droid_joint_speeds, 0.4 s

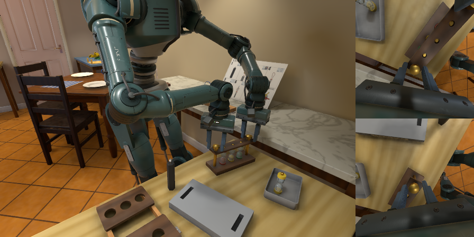R joints 33 26 -66 100 -140 92 142, 365 -90 103, 0 -1 -100, -98 -18 0, 38. L joints 62 15 -95 75 -114 72 -35, 455 45 103, 0 0 -100, -99 17 0, 38. Torso joints 464. Base. Camera 550 -672 483, -46 79 -41, 86 51 -1

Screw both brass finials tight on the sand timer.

[0.33, 0.09, -0.43, 0.01, 0.23, -0.22, -1.76, 0.66, -0.20, -0.01, 0.32, -0.02, -0.22, 0.19, 1.91, 0.66, 0.000, 0.000, 0.000, 0.000]
